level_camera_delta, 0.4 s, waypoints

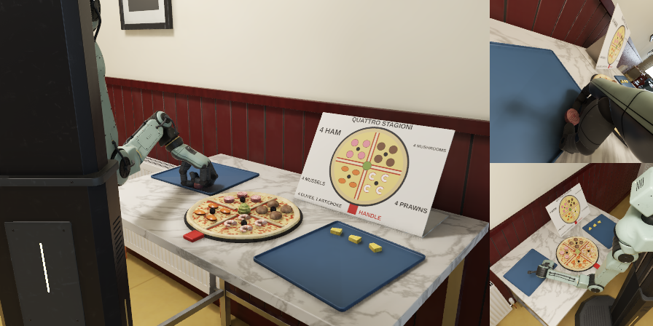R -171 527 1426, 0 100 0, 98 0 -19, 17, tips 22 31 129, 23 82 131, 8 52 89, -13 49 80. Base. Camera 1390, 0 29 96, 100 1 0

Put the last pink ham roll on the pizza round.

R500492500500499499483t501505498i501493498m500499493r500500494 B501500500
